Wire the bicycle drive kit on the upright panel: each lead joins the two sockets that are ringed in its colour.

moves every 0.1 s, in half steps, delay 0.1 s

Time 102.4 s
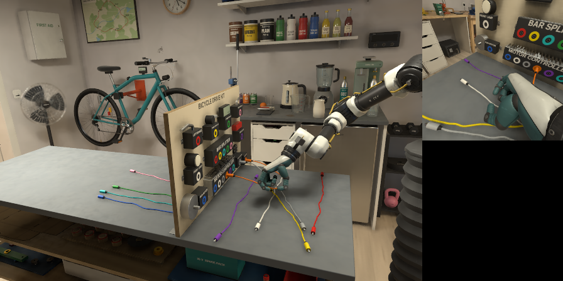C517 R549625491493587452401500514012t518528606i518566608m506544574r490540566l479539559e640572562

hold
hold
hold
R500500496
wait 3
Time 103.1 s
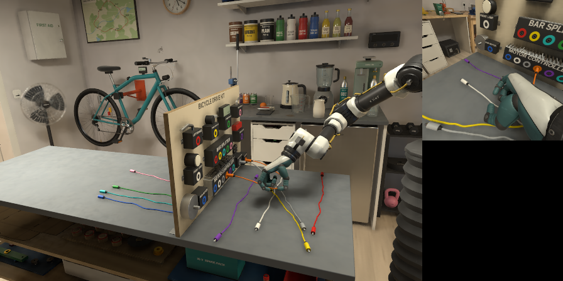C517 R549625491493587452401500514012t518528606i518566608m506544574r490540566l479539559e640573561

R513502476500496500500t500502500i500499500
R526508454500494500500i500498499m500500499
R539512432498492501500t500503500i500497500m499500500
R543514423499492503500t500501500i500498500
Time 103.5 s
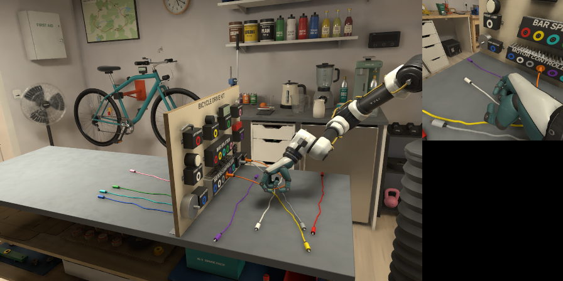C517 R551626488494587452401500512010t518529606i518565607m506544574r490540566l479539559e642578558

R548518413501490502500m500500501
R548524406500490500500t500501499i500498499m501500500
R544530411501490497500t500499500i500500501
R540534423501492497500t500501500i500498500
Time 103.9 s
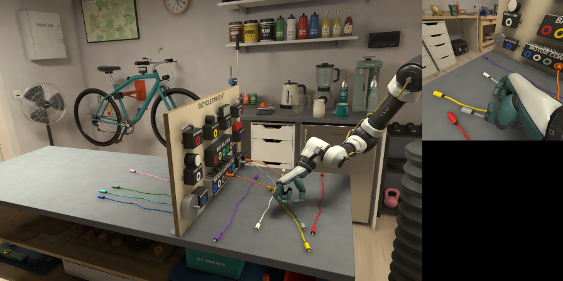C517 R560630472496587451400499506008t518531606i518564607m506543574r490540566l479539559e653598539

R526538450502494499500t500500501i500500501m499500500
R512538477
R501532495
R500524500
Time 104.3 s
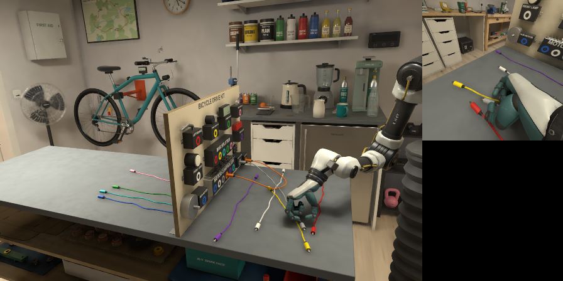C517 R566638461499588452400500502007t518531606i518563608m506543574r490540566l479539559e661607522

R502512499
R503502498
R508500498
R511502498
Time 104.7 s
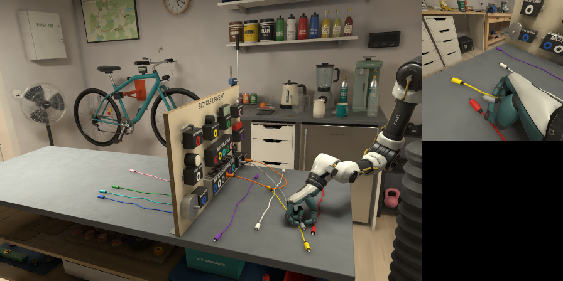C517 R566641461499588452400500502007t518531606i518563608m506543574r490540566l479539559e662607522

R512504497
R511508498t500505500i501494500
Ri501495500
R502506499i500499500
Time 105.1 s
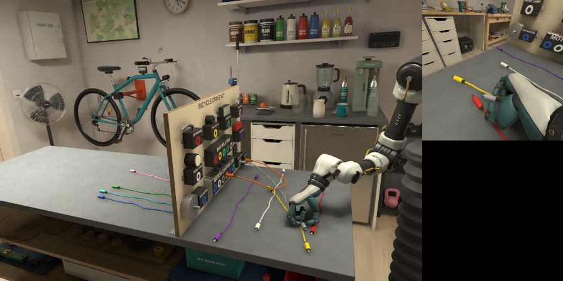C517 R568642461498587451400499502006t518532606i518563608m506543574r490540566l479539559e664607521

R502506499i499502500
Rt499498500i499500500
Rt500499499i500497500
Rt500502498i500495499m501500497r500500497l500500497
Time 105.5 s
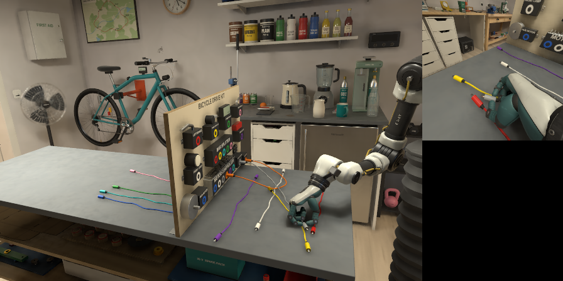C517 R568642460498587451400499502002t518535607i518561607m506543574r490540566l479539559e664607521

Rt501504497i501493498l501500497
Rm500500497r500500497
Rt501504498m500500497r500500497l501501498
Rt500505498i501494498m500500497l500500498
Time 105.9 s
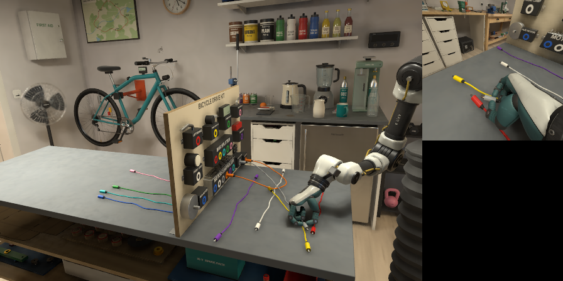C517 R568642460499587451400499502001t518535605i519558606m507543571r490540563l479539557e664607521

R502496499t500509496i501491496m500500497r500500497l500500498
R502488499i502490496m500500497r500500497l500500498
R502474499t501510496m500500497l500501498
R500458500i502490495m500500497r500501498l500501498
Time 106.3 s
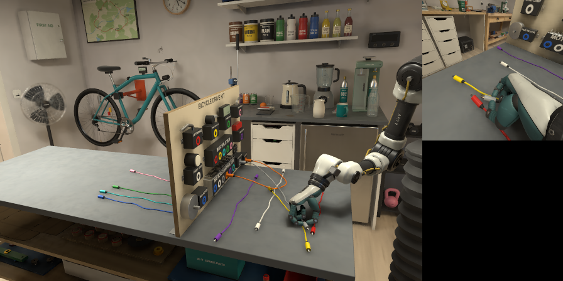C517 R568641461499587452400500502000t518535605i519557607m506543567r491540560l479540554e664607521

R493444511500508500500t501510495l500501498
R485438525502518499500m500501498r499501498
R478440537502530499500
R474446541502538499500
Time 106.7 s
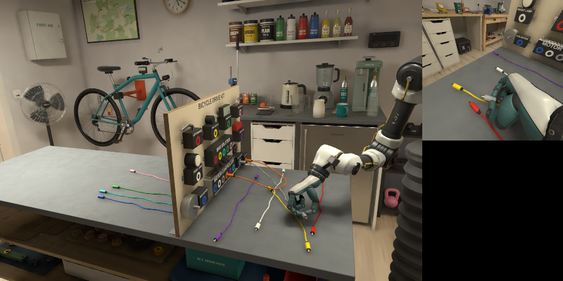C517 R566632463497588452400500507000t518535606i519557608m506544564r490541557l478541552e661606525

R474454541502540499500m500501499r500502499l500501499
R475460543502540499500
R475464543503540501500
R476468545503542501500
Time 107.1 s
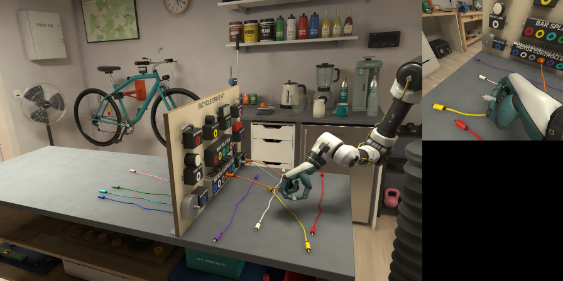C517 R561623472485588455405501533001t518535606i519557608m506545563r490542556l478542551e657604528

R477470544501542502500
R477470544501540502500
R477472544501540502500
R480472545501542502500
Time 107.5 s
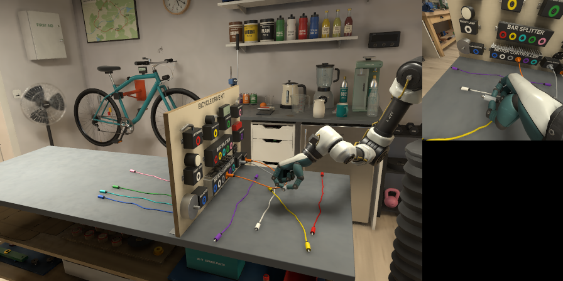C517 R555617481472588461418500558001t518535606i519557608m506545562r490543556l478542551e652603528

R482472544501542502500
R483474543501538502500
R484478535501532502500
R489482528501526502500
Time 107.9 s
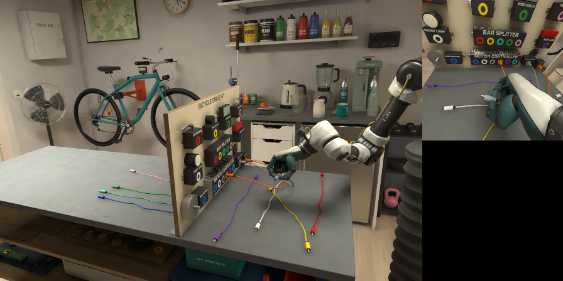C517 R551612491462588470437499578001t518535606i519557608m506545562r490543556l478542551e647603527

R492484521501522502500
R495488515501516502500
R498492508500510500500
R499494503500504500500
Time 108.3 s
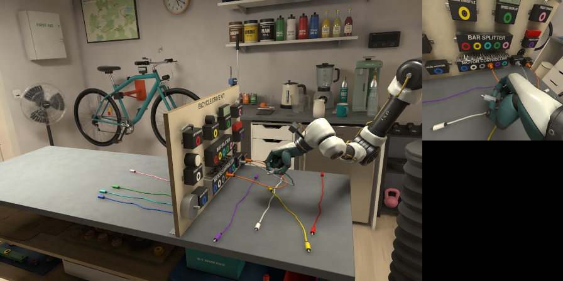C517 R549610496457587477450498587001t518535606i519557608m506545562r490543556l478542551e643602526

R502496499
hold
hold
R501498497
hold
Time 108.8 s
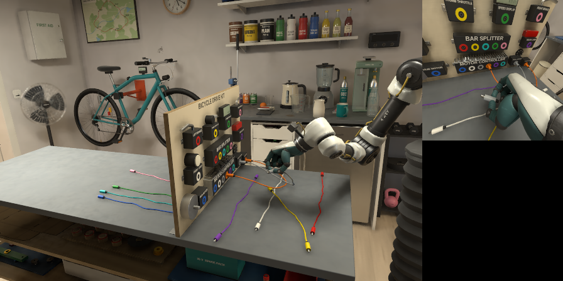C517 R548609497456587478452498588001t518535606i519557608m506545562r490543556l478542551e643602526

B504504496
B512511487
B523520477
B532529468
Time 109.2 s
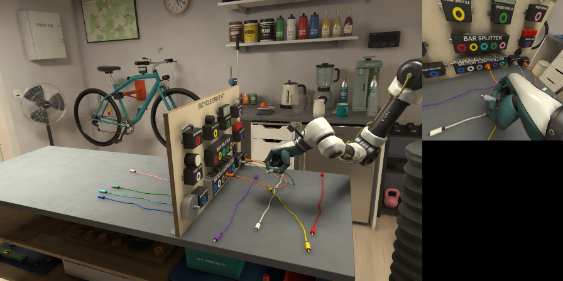C517 R549609498456587478454499589001t518535606i519557608m506545562r490543556l478542551e643602524

B540536461
B546540455
B550543450
B551544449
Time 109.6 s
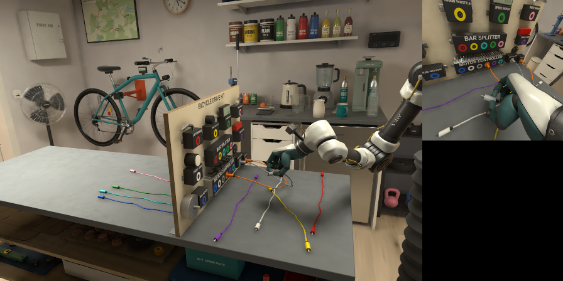C517 R547609491454587484464498593001t518535606i519557608m506545562r490543556l478542551e644602508

B551544449
B548541452
B542537457
B535531465
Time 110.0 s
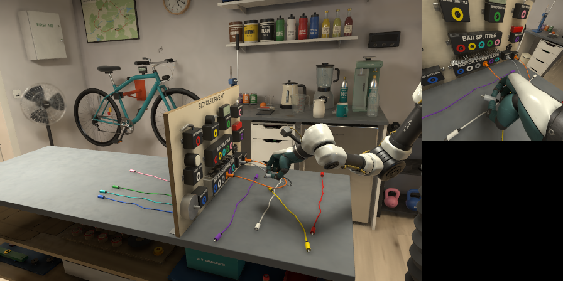C517 R545609486452587491477498597001t518535606i519557608m506545562r490543556l478542551e644602491

B527524473
B517515482
B508507492
hold
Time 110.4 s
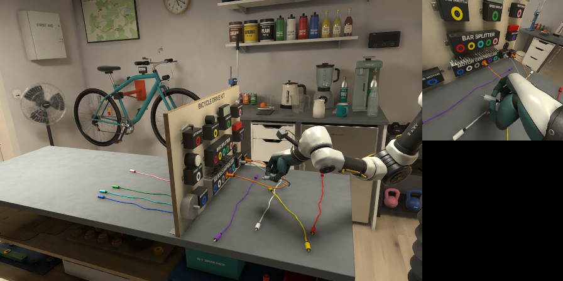C517 R543609484452587494484498599001t518535606i519557608m506545562r490543556l478542551e643601480

hold
hold
hold
hold
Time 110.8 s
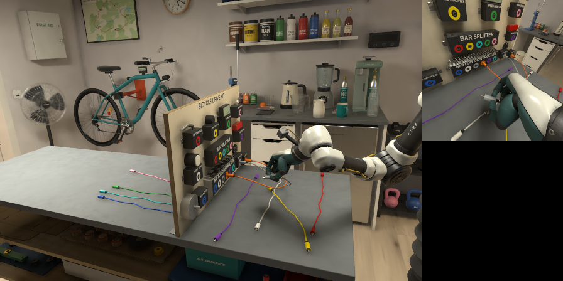C517 R544609485451587494484498599001t518535606i519557608m506545562r490543556l478542551e642602480

hold
hold
hold
hold
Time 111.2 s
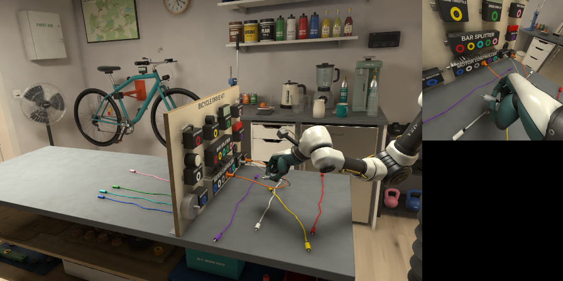C517 R544609484451587494484498599001t518535606i519557608m506545562r490543556l478542551e642602479

R501502497
R501516497e500516504
R501534497e500534507
R501550497e501548509
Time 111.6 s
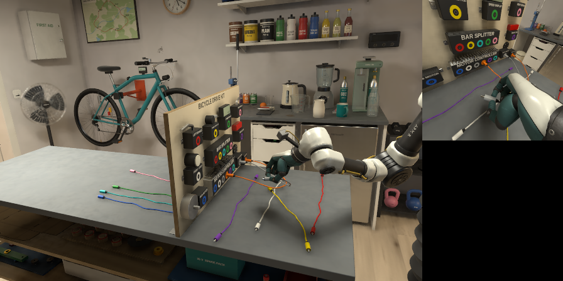C517 R544612484451587494484498599001t518535606i519557608m506545562r490543556l478542551e642602479

R501550497e501548509
R501542497e499544510
R501528497e494538513
hold
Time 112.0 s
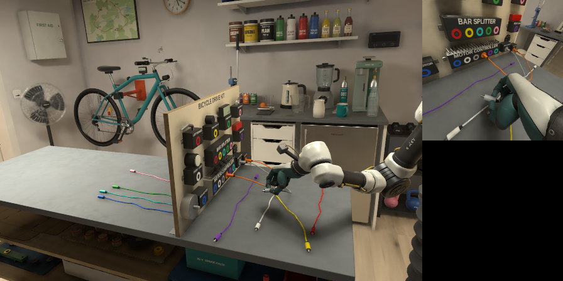C517 R544622484452587494484498599001t518535606i519557608m506545562r490543556l478542551e643612479

hold
hold
hold
hold
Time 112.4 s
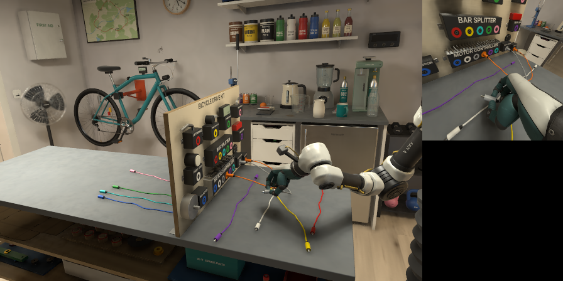C517 R544622484451587494484498599001t518535606i519557608m506545562r490543556l478542551e642615480

R500498500
R496498505500506500500
R492496514500510500500
R488496519501516502500
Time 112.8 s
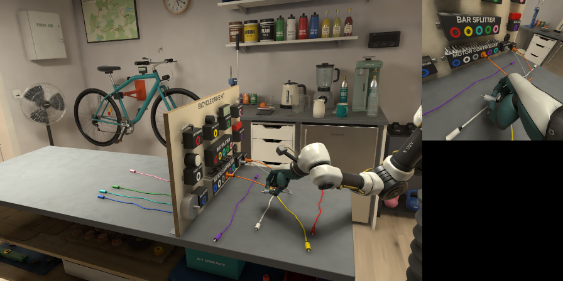C517 R543623485451587495487498599001t518535606i519557608m506545562r490543556l478542551e642615480

R487496524501518502500
R483496534499524503500
R479492543499530503500
R476492549501536502500
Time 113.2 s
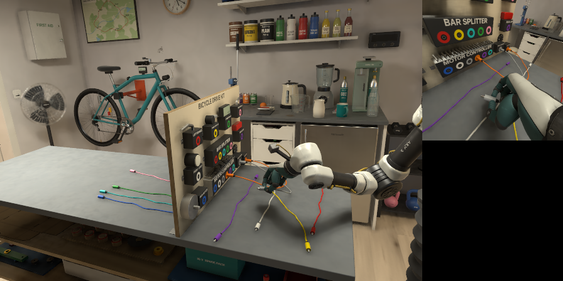C517 R540622491450587501500498600001t518535606i519557608m506545562r490543556l478542551e637614480

R473492549501538502500
R473490549501538502500
R473488549498538501500
R472488547497538499500
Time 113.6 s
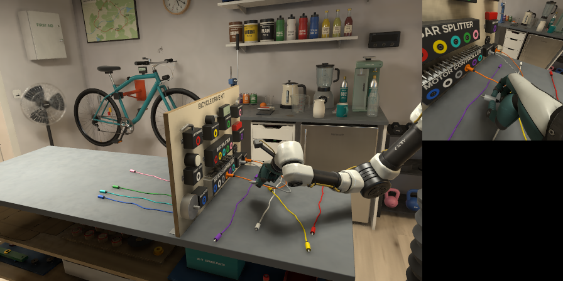C517 R535621502451586514525499597001t518535606i519557608m506545562r490543556l478542551e627612478

R469490546496536498500
R461502540498528497500
R451516534498518497500
R449524524
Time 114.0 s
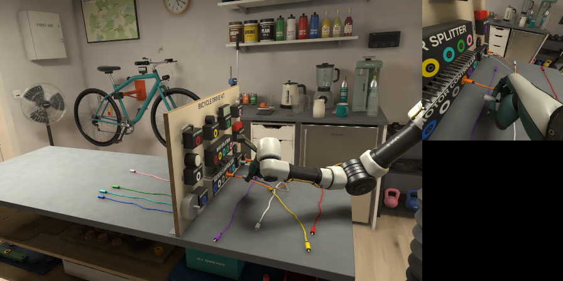C517 R528621511457587522546500589001t518535606i519557608m506545562r490543556l478542551e614607475

R456520517
R468514512
R477506509
R489500504
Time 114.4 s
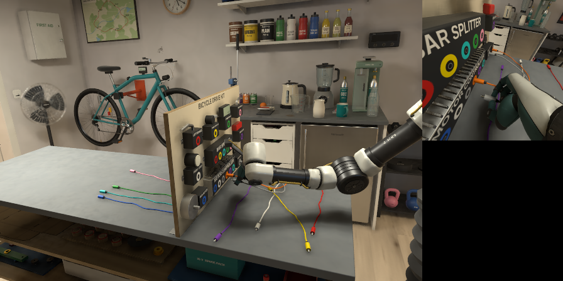C517 R519625515458588523548500588001t518535606i519557608m506545562r490543556l478542551e606603471

hold
R502496499
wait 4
R504494500
hold
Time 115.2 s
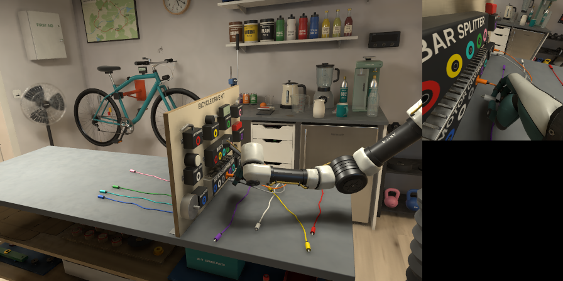C517 R518626515457588523547500588001t518535606i519557608m506545562r490543556l478542551e604602470

hold
hold
R488496503501502502500
R475496505
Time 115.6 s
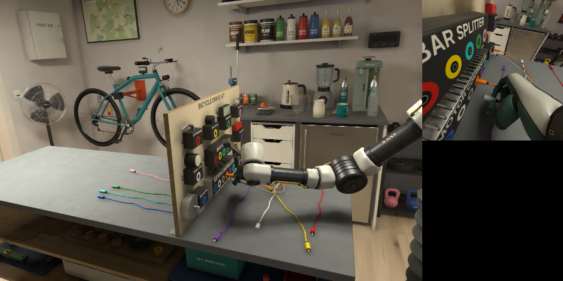C517 R518625516457588523548500588001t518535606i519557608m506545562r490543556l478542551e604602471

R474496506500502500500
R481496504500502500500
R487496505
R489496504
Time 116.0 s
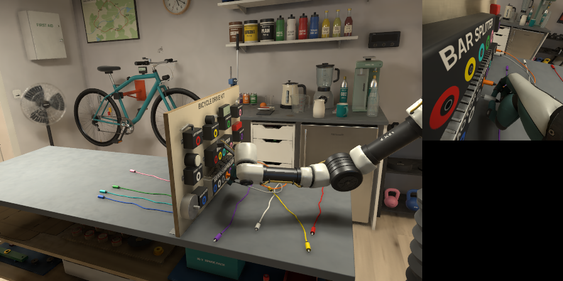C517 R513626517458587523549500587001t518535606i519557608m506545562r490543556l478542551e599598468

R491496505
R492494502
hold
hold
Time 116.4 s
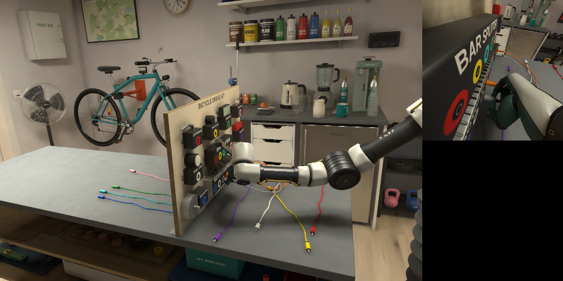C517 R511626518458587524549500587001t517536605i519557608m506545562r490543556l478542551e597596467

hold
R491494501t502515492i503484490m500500501r500500501l500500501
R483492503t503521487i505479485
R479492503i505479484
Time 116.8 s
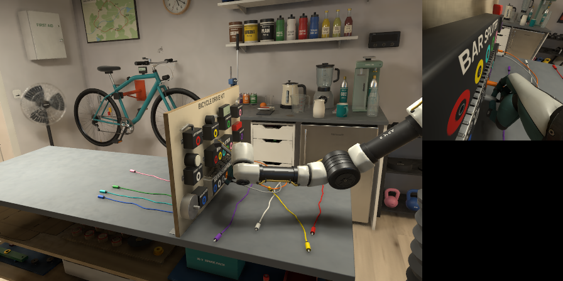C517 R510626518458588524549500587000t516536605i519557608m506545563r490543556l478542551e596596467

R479492503t505521487i505478483r500501499
R482492501l501500499
R487492501t506521487i505478484m500500499
R494494501
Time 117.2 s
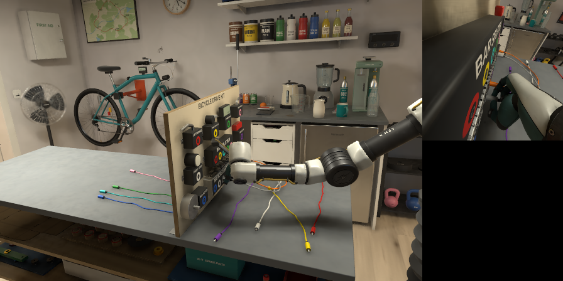C517 R509625519458588524550500587000t515537605i518558608m506545563r490543556l478542551e594593466

R500494500
R500494500
R500494500
hold
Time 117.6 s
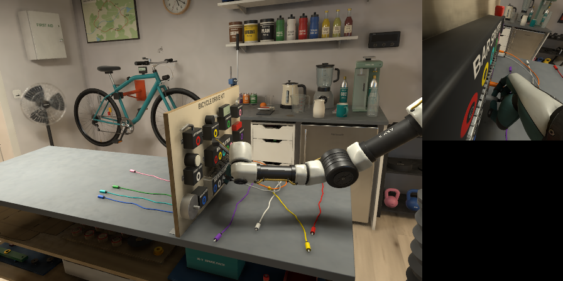C517 R509625519458587524549500587000t515537605i518558608m506545562r490543556l478542551e595594466

hold
R502494499t503512494i503488493
R503494498t499500500i500499500
Rt499498500i498501500
R501492497t499495501i494503499
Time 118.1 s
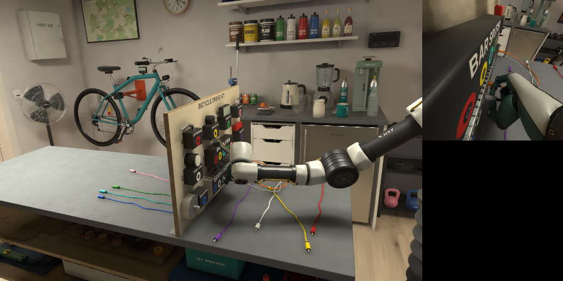C517 R510625519458588524549500587000t516537605i525558609m506545562r490543556l478542551e595595467

R505494497t501494501i498506499m500499503r500499502l500499501
R507492496t502494501i498506499m500499506r500496504l501497503
R508490498t502497501i498505499m500500507r500499505l500499504
R508488498t502499500m500500506r500499503l500499503
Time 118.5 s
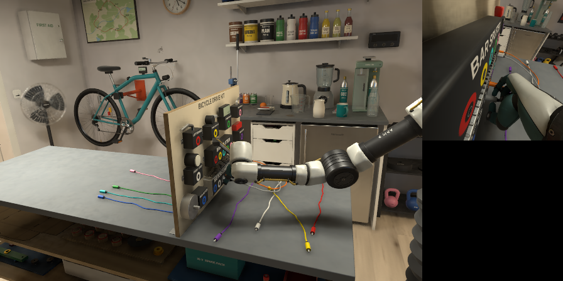C517 R509625519457587524549500587008t515531606i518563608m506544565r490542558l478541552e595595467

R511480496i499502499m500500505r499501505l500499506
R515470491m500499504
R524452486i500499500
R530440475502496499500t500498500i500500501m500500502r500500502
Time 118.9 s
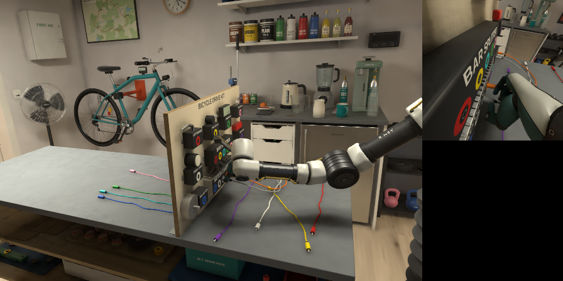C517 R511622518457587524549500587010t517530606i517567607m506544572r490541563l478539558e597596468

R528444453502486499500
R521458429502472496500r500499501
R512474418502466496500
R507480421502466496500r500499501
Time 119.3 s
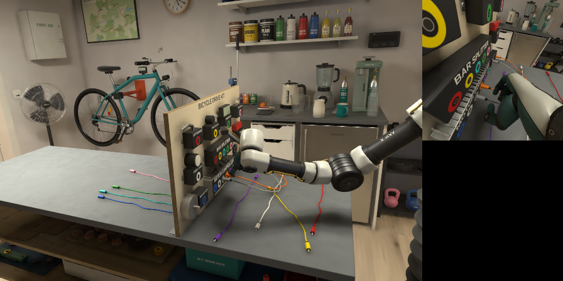C517 R516612510456587521541499591012t517528606i517566608m506544574r490541565l478539559e601600469

R504486437503472498500
R503490451502476499500
R503492463502482499500
R503492470500486500500
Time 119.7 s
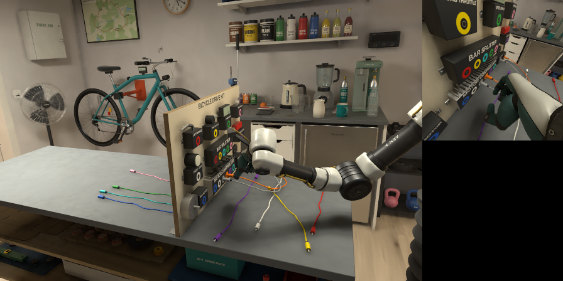C517 R516609496454588513522496598012t517528606i517567608m506544574r490540566l478539559e605605464

R502494480500492500500
hold
hold
R502496499500500500500
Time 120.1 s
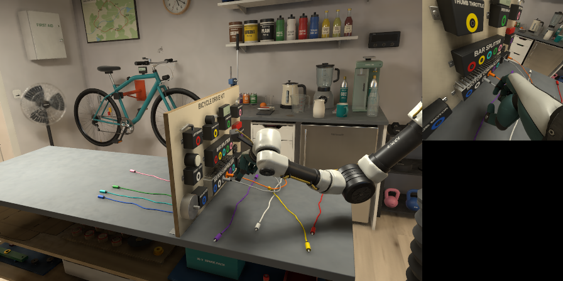C517 R516609492454588510515496599012t517528606i517567608m506544574r490540566l478539559e606606462

hold
B499499502
B495495508
B488489516
B482482525
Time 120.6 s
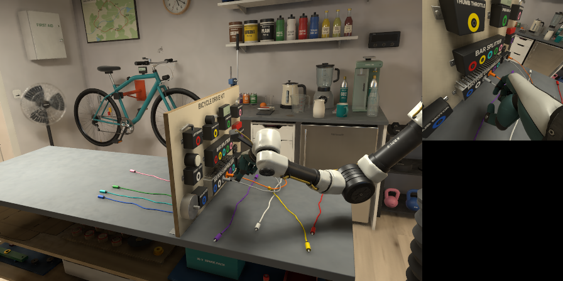C517 R516609491454588510514496599012t517528606i517567608m506544574r490540566l478539559e606606463

B477477532
B473472539
B470469543
B468467546
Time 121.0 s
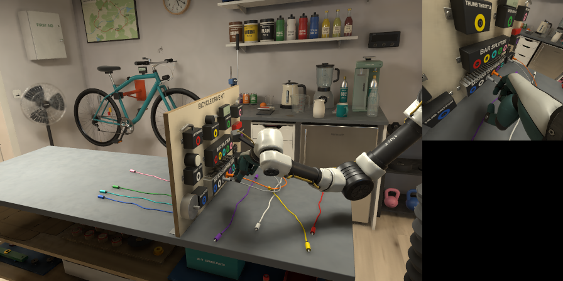C517 R515609489453588506506496600012t517528606i517567608m506544574r490540566l478539559e607606468

B467466547
B468466547
B470468545
B472471541
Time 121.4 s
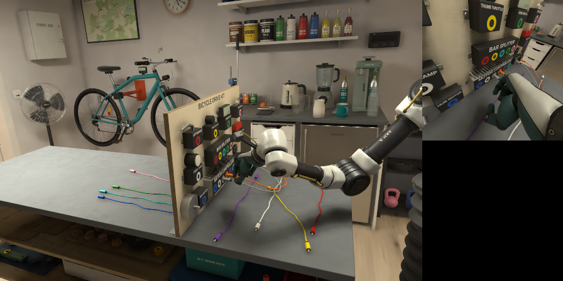C517 R514609485453588500492496600012t517528606i517567608m506544574r490540566l478539559e608606475

B476475535
B480480528
B486485521
B492492512
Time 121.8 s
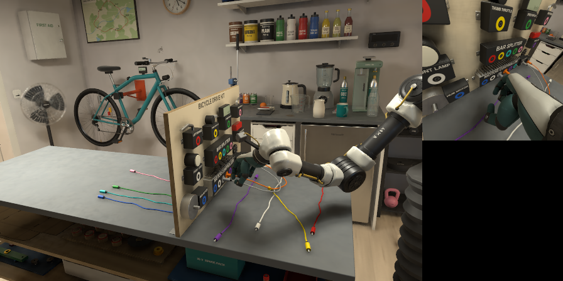C517 R513609481453588495482496598012t517528606i517567608m506544574r490540566l478539559e607606481

hold
hold
hold
hold
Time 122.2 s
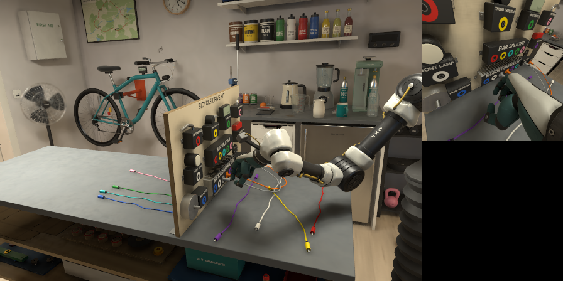C517 R513609480453588494480496598012t517528606i517567608m506544574r490540566l478539559e607606482

R503496505
hold
hold
hold
